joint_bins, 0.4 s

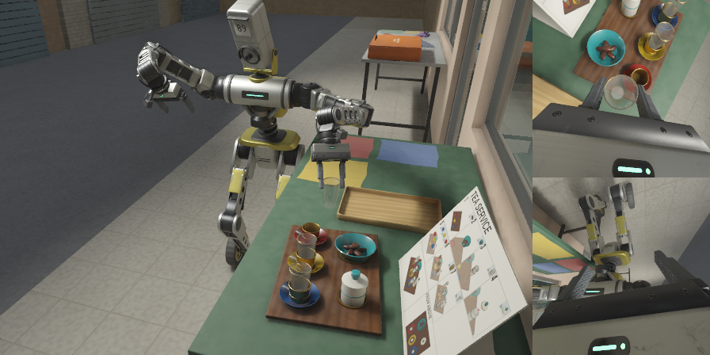R joints -46 142 52 82 153 -111 40, 369 -217 265, -57 17 -81, -10 -99 -14, 110. L joints 89 53 -74 73 -117 77 38, 627 417 173, 54 20 -82, 34 -94 0, 51. Torso joints 295. Base. Camera 1734 560 755, -85 -27 -45, -30 95 0

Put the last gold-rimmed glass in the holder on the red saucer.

128 128 128 128 128 128 128 255 132 74 128 49 132 108 85 112 128 128 128 128
